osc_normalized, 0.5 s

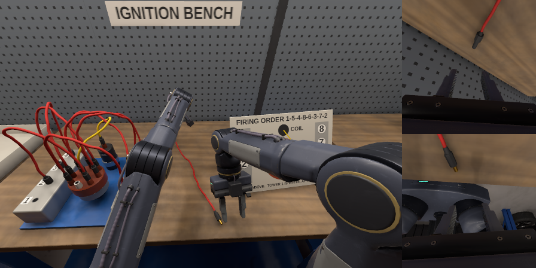R 309 -93 949, -51 -11 -86, 24 -97 -1, 46. L 780 148 1001, 62 30 -73, -59 79 -17, 44. Base. Camera 60 1 1433, 80 1 -60, 1 -100 0

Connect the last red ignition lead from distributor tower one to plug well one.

[0.223, 0.228, -0.170, -0.104, 0.321, 0.119, 0.17, 0.177, 0.141, -0.444, 0.232, 0.079, -0.236, 0.21, 0.000, 0.000, 0.000]
